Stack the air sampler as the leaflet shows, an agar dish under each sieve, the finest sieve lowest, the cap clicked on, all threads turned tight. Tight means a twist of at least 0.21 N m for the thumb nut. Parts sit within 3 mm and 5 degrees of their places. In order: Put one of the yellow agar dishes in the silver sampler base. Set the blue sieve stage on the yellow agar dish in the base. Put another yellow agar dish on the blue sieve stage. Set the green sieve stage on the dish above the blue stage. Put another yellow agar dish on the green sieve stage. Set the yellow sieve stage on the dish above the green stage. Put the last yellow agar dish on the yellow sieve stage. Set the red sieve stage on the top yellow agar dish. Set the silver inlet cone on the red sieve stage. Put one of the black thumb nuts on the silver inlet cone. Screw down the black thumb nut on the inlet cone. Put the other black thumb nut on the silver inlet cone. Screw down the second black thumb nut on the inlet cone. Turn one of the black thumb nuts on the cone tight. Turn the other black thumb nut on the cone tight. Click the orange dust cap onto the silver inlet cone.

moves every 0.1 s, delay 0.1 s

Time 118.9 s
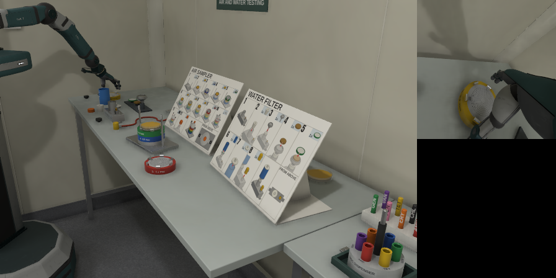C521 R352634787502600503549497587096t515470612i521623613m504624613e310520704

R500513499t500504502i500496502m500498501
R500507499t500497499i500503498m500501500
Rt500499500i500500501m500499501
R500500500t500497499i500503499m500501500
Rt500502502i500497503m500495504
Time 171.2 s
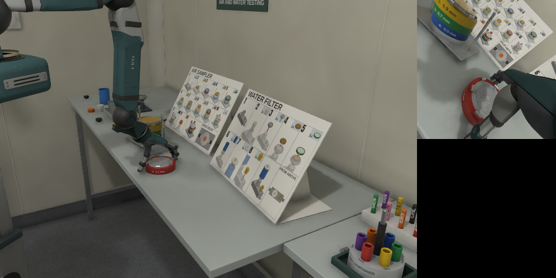C521 R455638546503600502574496568096t515475616i521623613m504618619e436498524

Rt500504502m500495503
Rm500495503
Rm500500499
Rt500502501m500501499
hold
Rt500502501
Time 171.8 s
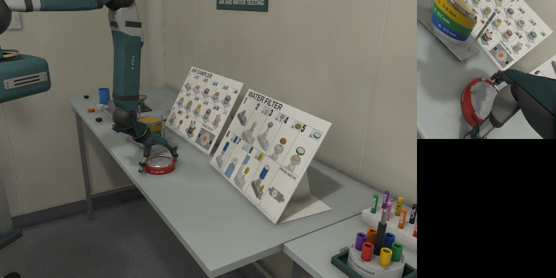C521 R455638546503600502574496568096t515480618i521624613m504615621e436498524

hold
Rt500501501
Rt500501501
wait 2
Rt500499500i500498501
Rt500505501i500494503m500497501
Rt500498499i500495504m500495503
Rt500501500
Rt500499500i500497503m500501500
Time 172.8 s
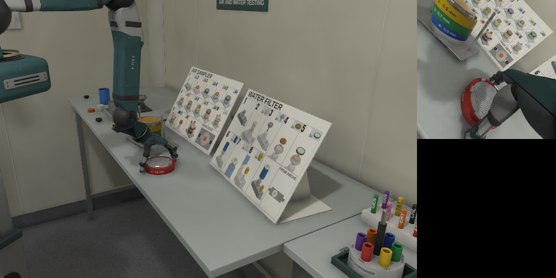C521 R455638546503600502574496568096t515482619i521619616m504611623e436498524

Ri500494504
Rt500501501i500494504
Rt500503502i500493504m500501499
Rt500504502i500493503
Rt500505502i500498500
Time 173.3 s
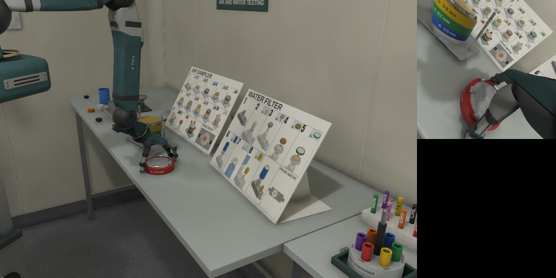C521 R455638546503600502574496568096t515484621i521611622m504614621e436498524

Rt500504502
Rt500506502i500495502m500497501
Rt501516503i500487504m500493501
Rt501526504i500480506m500490502
Ri499481505
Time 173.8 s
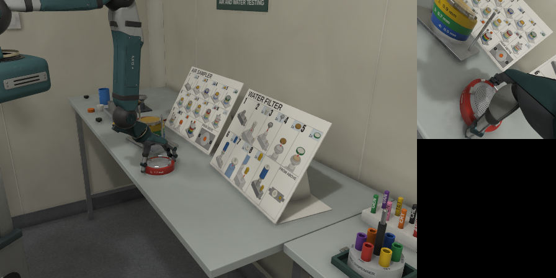C521 R455638546503600502574496568096t515489623i522609622m504609622e436498524

Rt500523503i499481505
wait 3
R500499500
R500497500
R500495500
R500492500
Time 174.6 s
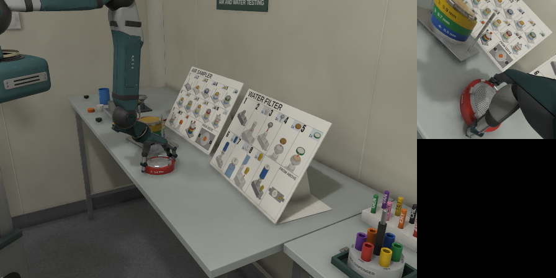C521 R455637546503600502574496568096t515490623i522609622m504609622e436497524

R500490500
R501489500t501522503i498479505m501493501
R501487500
R500485502
R500479507500499500500
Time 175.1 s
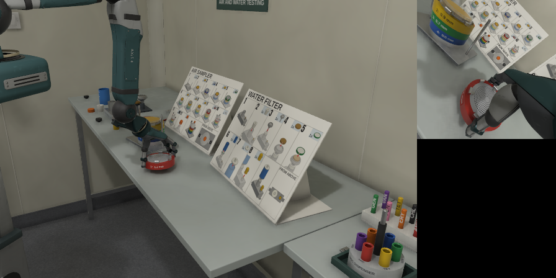C521 R455631546503600502574496568096t515490623i522610622m504610622e435491523

R501472513500498500500
R501464520500496500500
R501459527500495500500
R499458532500494500500
R498459534500494500500
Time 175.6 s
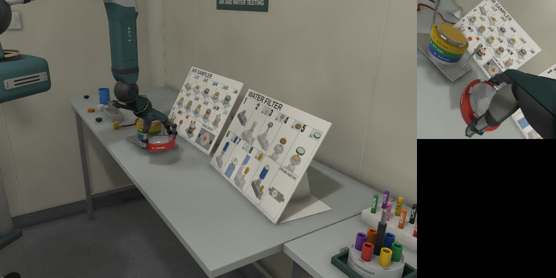C521 R455614556503600502569496572096t515490623i522610622m504610622e427473523

R497461536500494500500
R496462538500494500500
R495464539500494501500
R493467540500494500500
R491478540500494500500
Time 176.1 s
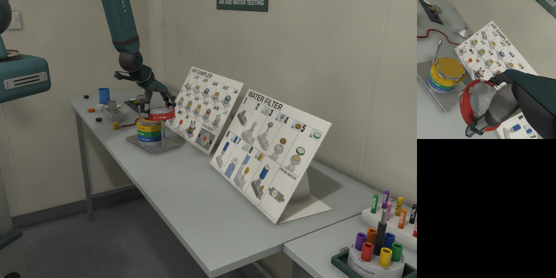C521 R454594575503600502561497579096t515490623i522610622m504610622e416460523

R491491538500494500500
R492507529500496500500
R494518518501497500500
R497519508
R499515503
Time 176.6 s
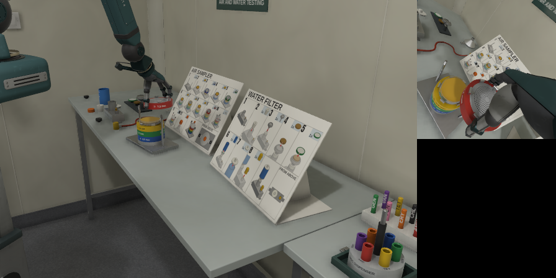C521 R450595590503600502554497584096t515490623i522610622m504610622e414466529

R499510501t500521503i498478505m502493501
R499507500
hold
hold
hold
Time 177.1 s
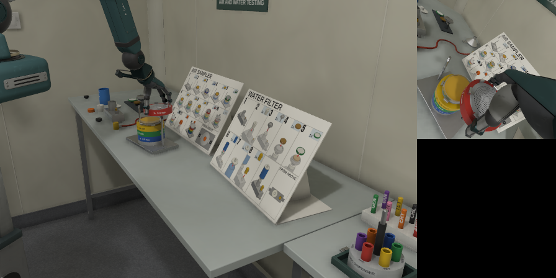C521 R450599591503600503554496584096t515490623i522609622m504609622e415469530

hold
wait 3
R492491510500498500500
R484485521500495500500
R478496528500493500500
R477513529500493500500
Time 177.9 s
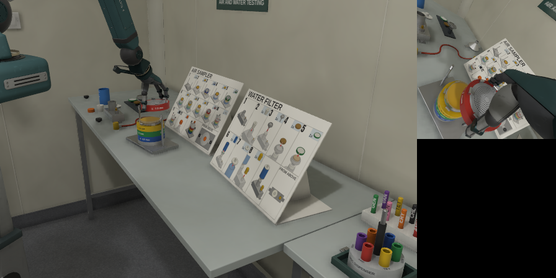C521 R444596598503600503549496587096t515490623i522609622m505609622e411468532

R483525521
R491529510501498500500
R496527503
R498521501
R499516500500500500500
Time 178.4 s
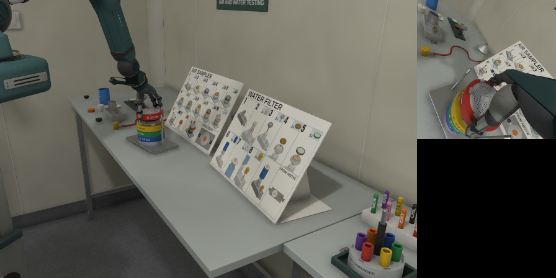C521 R439610604502600504545496589096t515490623i522609622m505609622e410480539

R500513500
R500507499
R500503499t500515503i498483504m501495501
Rt500505501i499494502m500498500
Rt500499500i500501499m500501499
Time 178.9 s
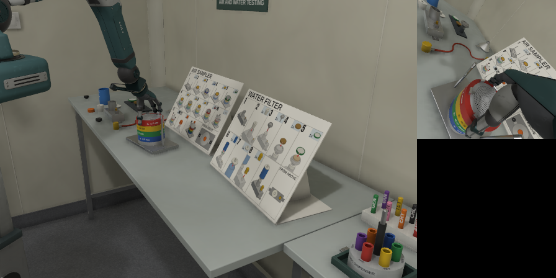C521 R439614604502600504545496589096t515488623i521609622m504609623e411483540

Rt500498500i500504498m500504498
Rt500496499i500505497m500505497
Rt501487494i500515489m500518488
Rt501482488i500513490m500514490
Rt504487491i500506496m500506496
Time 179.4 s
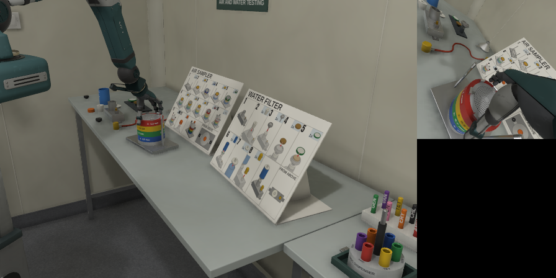C521 R439614604502600504545496589096t516475617i521623613m504625613e411483540

Rt500496496i500499501m500498502
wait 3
Rt499500500
hold
hold
R500482500
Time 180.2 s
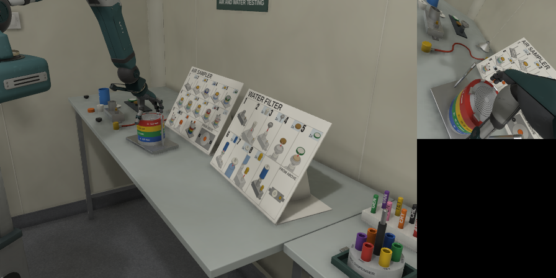C521 R439614604502600504545496589096t515471613i521622614m504623614e411483540

R501464500500499499500t500503502i500497502m500497502
R504461499499495495500t500505503m500498501
R508470499497490491500t500503502i500496503m500496503
R514479500496487488500t500503502i500496503m500496504
R519486499496487487500i500496503m500496503
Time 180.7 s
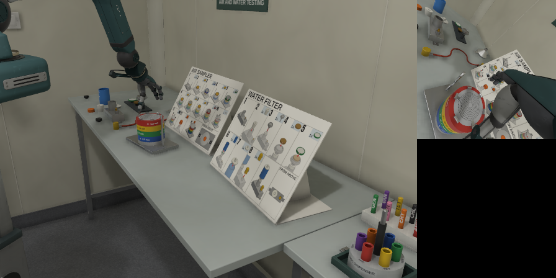C521 R443598604514599502533494594096t515475616i521618617m504619618e409471535

R522492498496487486500t500502501i500495503m500495503
R524497497496487486500t500507504i500495503m500494503
R525502496496488486500t500504502i500495503m500495503
R525504496495488486500t500507504i500496503m500496503
R524506495495488485500t500507504i500496503m500496503
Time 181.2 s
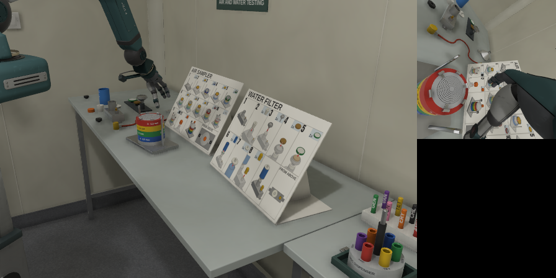C521 R456596602539592500509496600096t515481620i521611622m504611622e413472533

R522507494495489486500i500495503m500495503
R514504497497493491500t500508502i500493503m500496501
Rt500502501i500498501m500498501
hold
R500500499
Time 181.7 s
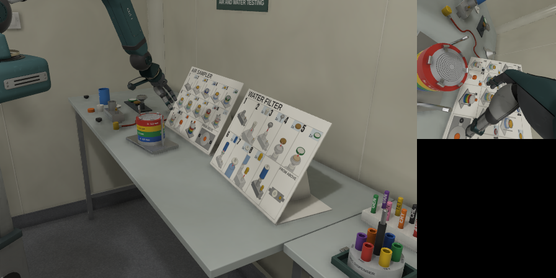C521 R463598601551586501498501600096t515488623i521606624m504607625e416475533

hold
hold
Rm500499500
Ri498500500m499482499
Ri496500500m500455487
Ri495500500m501444463
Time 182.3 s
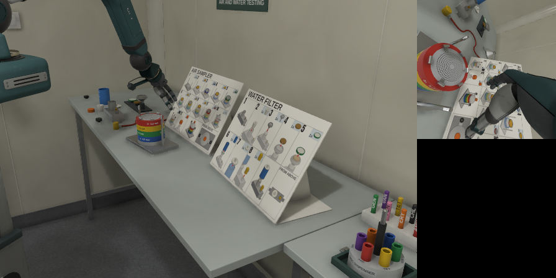C521 R463598601550586501498501600096t515488623i520606624m504594625e416475533

Rm502461455
Ri498500500m501483469
hold
Rm501498493
hold
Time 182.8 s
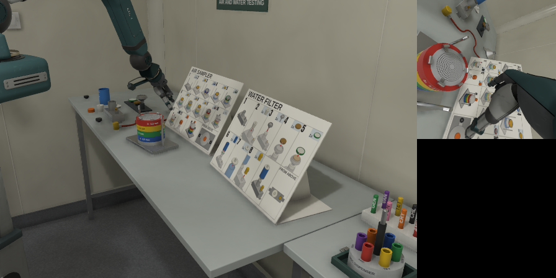C521 R463598601550586501498501600072t515488623i516606624m506544579e416475533

R499500500 B501500502
Rm500500499 B505500511
B512500525
R500501502 B518501541
R499501503 B524501556
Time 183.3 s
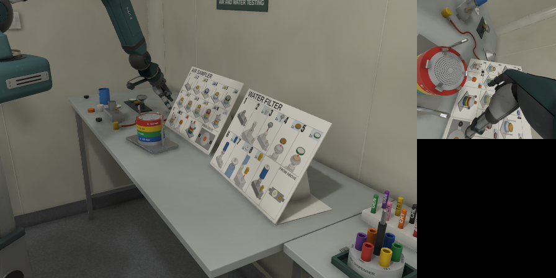C521 R460598606550586502495500600072t515488623i516606624m506543574e414475540

B529502567
R499500500500500500500 B533503578
B536504585
B539504587
B540505588
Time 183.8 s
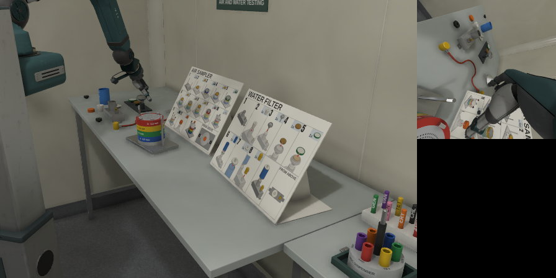C521 R427598640548586514471500596072t515488623i515606624m506543574e397475565

B539505587
R499499500 B538505582
B536504574
B533504566
R501500500 B528504557
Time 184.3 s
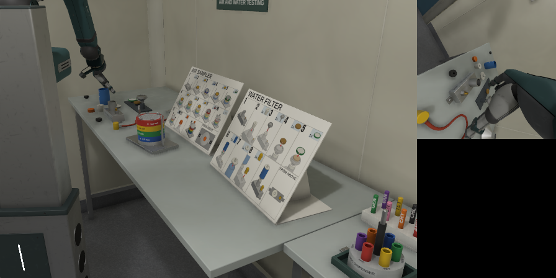C521 R377598668542586527445500584072t515488623i515606624m506543574e371475587

B523503545
B517503530
R501499499 B511502517
R502500499
R502500499 B506502492
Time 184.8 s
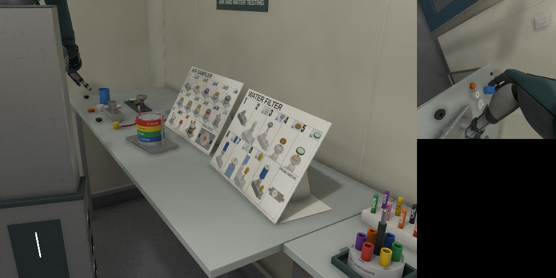C521 R353598676538586532435501576072t515488623i515606624m506543574e360475594

B514502480
B524501465
R500502504 B533500449
B542499436
R502500501 B548498427
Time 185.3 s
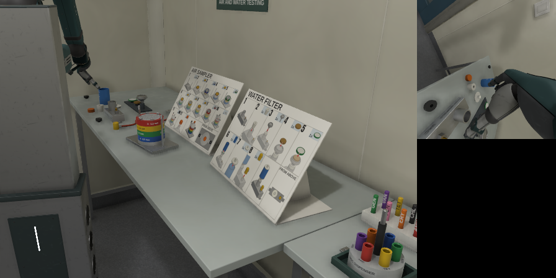C521 R368598688542586529443500582072t515488623i515606624m506543574e369475609

R502501501500500500500 B552497419
R501501501 B555497416
R501500500 B557496415
B556496415
B552496420
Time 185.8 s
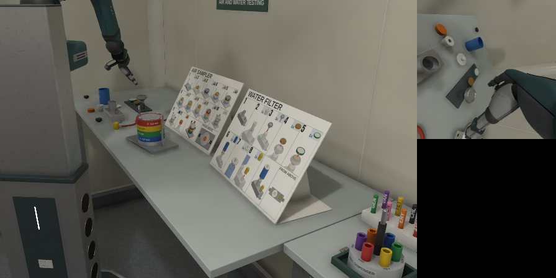C521 R416598711548586516467501594072t515488623i515606624m506543574e395475634

B548496428
B542497437
B534497449
R499499499 B525498463
B516498478
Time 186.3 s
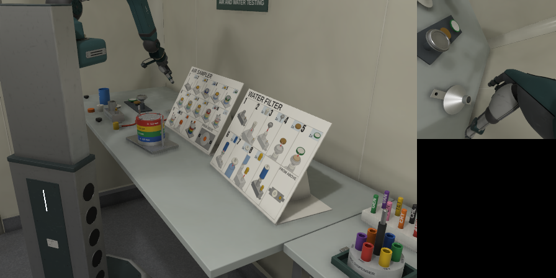C521 R458598718550586505489501599072t515488623i515606624m506543574e418475647

R498499499 B506498492
R498499500
hold
hold
hold
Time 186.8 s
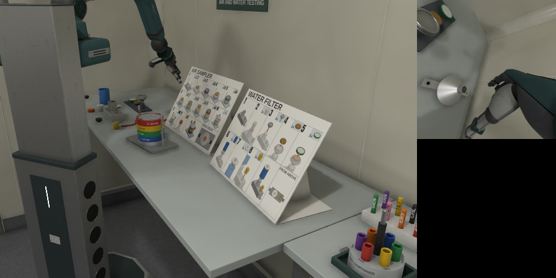C521 R462598718550586504491500600072t515488623i515606624m506543574e420475648

hold
hold
hold
hold
R501514508t501502501i500498501 B500500500
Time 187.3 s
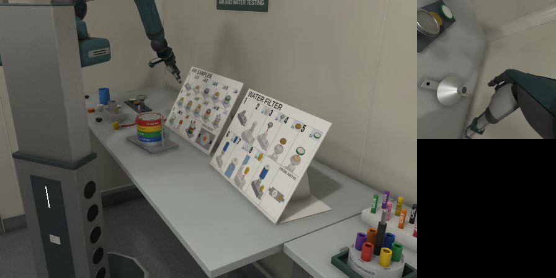C521 R462598718550586504491500600072t515488623i515606624m506543574e420475648

R502528516500499500500t500510502i499489502
R502534520t500511501i499489501
R501533520500498500500t500513500i500489500
R500528516i500494499
R499521513i500491499
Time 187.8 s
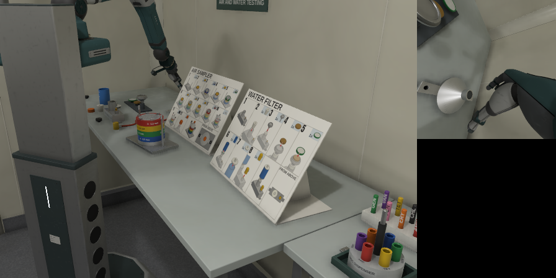C521 R463612727550586505489501599050t515502626i515591626m506543574e421492653

R499512508t500504499i500490500
Rt500509500i500496500
Rt500505500i500496500
Rt500503500
Rt500499500i500499500
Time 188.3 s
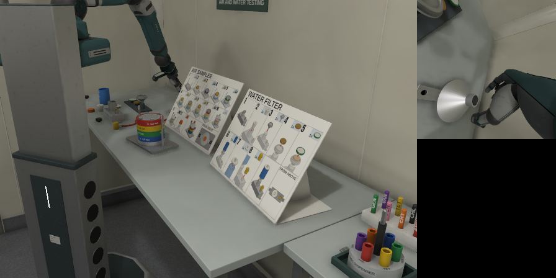C521 R463617729550586505489500599037t515510624i515582625m506543574e421496654

Rt500506500i501494500m500500499
Rt500503500i500499500m500501500
Rt500506500i500494500m500500499
Rt500499500i500503500m500500501
Rt500499500i500503500
R500501500
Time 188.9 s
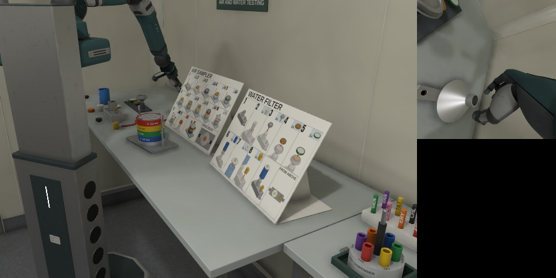C521 R463617729550586505488500599032t515514625i515578625m506544574e421496654

R501508500
R501515500
R501518500m500500499
R500514500
R499508499
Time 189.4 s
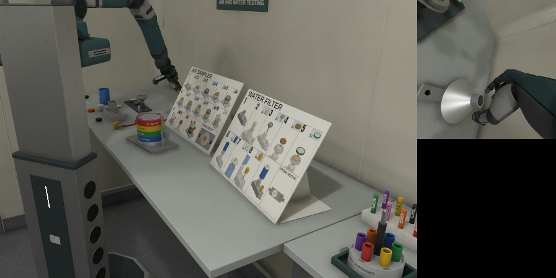C521 R464623729550586505489501599034t515513625i515580625m506544574e421502654

hold
R500501500
Rt500505500i500495500
R500500500
Rt500505500i500495500
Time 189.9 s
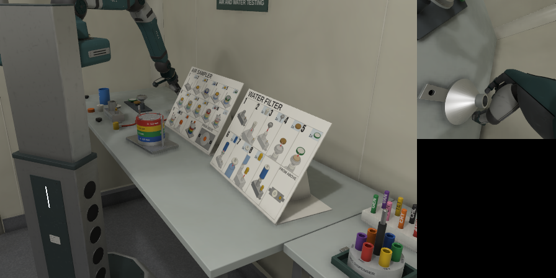C521 R464624729550586505489500599030t515515625i515578625m506544574e421503654

Rt500504500i500495500
Rt500504500i500495500
Rt500504500i500495500
Rt500505500i500495500
Rt500505500i500495500
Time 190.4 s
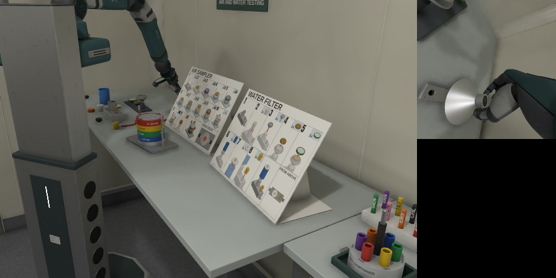C521 R463624729550586505489500599020t515522625i515570625m506544574e421503654

Rt500505500i500495500
Rt500505500i500497500
Rt500501500
Rt500507498i501492498m500500499
Rt501513496i502486496m500500497
Rt501517495i502482494m500500497
Rm500500497
Rm500500497
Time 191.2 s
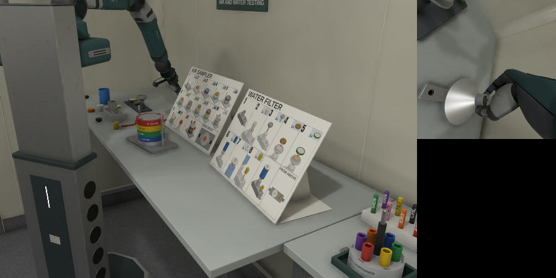C521 R463624729550586505489500599013t515527624i515566625m506544570e421503654

Rt501517495i503483495m500500497
Rm500500497
hold
R500500500500501501500m500500497
R501499500500505506500
R502499501500510511500m500500497
R503499501500513513500
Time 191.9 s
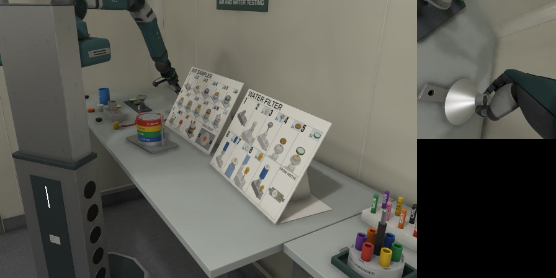C521 R463624729545589503494500600013t515527624i515566625m507544565e422503654

R503499501500514514500
R503499501501515513500m500501499
R503499500502515513500
R503499500502515512500
R503499500503516512500
